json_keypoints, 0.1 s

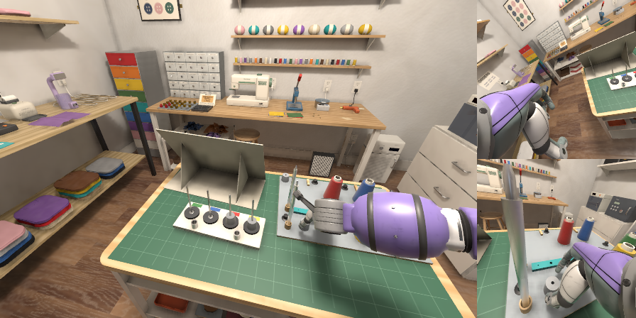R 544 -326 50, 34 19 -92, 47 -88 -1, 28, tips 15 17 124, 15 76 125, 6 44 74, -10 41 66. L 402 418 441, 0 0 -100, -100 0 0, 40, tips 15 -9 116, 15 -84 116, 7 -43 74, -10 -40 66. Base. Camera 172 -17 561, 83 -16 -54, -19 -98 0
{"right": {"points": [503.3, -348.1, 160.2, 532.7, -304.4, 49.7, 555.3, -347.2, 49.4], "thumb": [14.9, 16.7, 124.3], "index": [15.4, 76.5, 124.9], "middle": [6.4, 43.7, 74.1], "ring": [-10.2, 40.5, 65.5]}, "left": {"points": [401.7, 418.3, 560.9, 371.9, 418.0, 440.9, 431.5, 418.1, 440.8], "thumb": [14.9, -9.4, 115.6], "index": [15.0, -84.5, 116.2], "middle": [6.6, -43.4, 74.2], "ring": [-10.3, -40.0, 65.9]}, "base": [0.0, 0.0, 0.000]}

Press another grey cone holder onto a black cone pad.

{"right": {"points": [504.6, -347.0, 146.3, 537.3, -309.3, 35.8, 553.8, -340.3, 35.7], "thumb": [14.9, 27.4, 124.3], "index": [14.9, 67.3, 124.9], "middle": [5.7, 43.1, 73.6], "ring": [-10.2, 40.5, 65.6]}, "left": {"points": [401.3, 418.1, 561.3, 371.7, 417.7, 441.3, 431.0, 417.8, 441.3], "thumb": [15.2, -9.2, 115.0], "index": [15.0, -84.6, 116.3], "middle": [6.6, -43.4, 74.3], "ring": [-10.3, -39.9, 65.4]}, "base": [0.0, -0.2, 0.000]}
